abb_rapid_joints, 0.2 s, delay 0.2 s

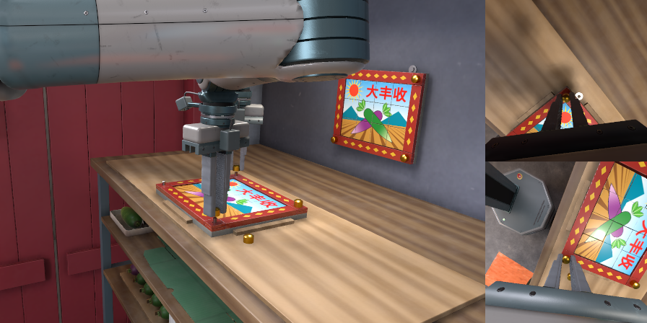R joints 96 27 -102 117 -89 80 -20, 508 -76 63, 0 0 -100, 95 32 0, 18. L joints 101 30 -113 82 102 -74 112, 696 208 63, 0 0 -100, 89 -45 0, 19. Torso joints 632. Base. Camera 190 -777 350, 46 86 -24, 89 -46 4
T_ROB_R: MoveAbsJ [96.3,27.1,-101.6,116.7,-89.1,79.8,-19.6], vmax, fine, tool0;
T_ROB_R: g_MoveTo 18.5;
T_ROB_L: MoveAbsJ [101.1,30.4,-113.0,82.4,101.9,-74.1,111.8], vmax, fine, tool0;
T_ROB_L: g_MoveTo 18.5;
Set_torso [631.6];
Set_base [0.0,0.0,0.0];

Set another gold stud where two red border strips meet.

T_ROB_R: MoveAbsJ [95.8,27.1,-101.9,116.7,-89.8,79.5,-19.6], vmax, fine, tool0;
T_ROB_R: g_MoveTo 0.0;
T_ROB_L: MoveAbsJ [100.7,30.2,-113.0,82.2,101.7,-73.9,111.7], vmax, fine, tool0;
T_ROB_L: g_MoveTo 0.3;
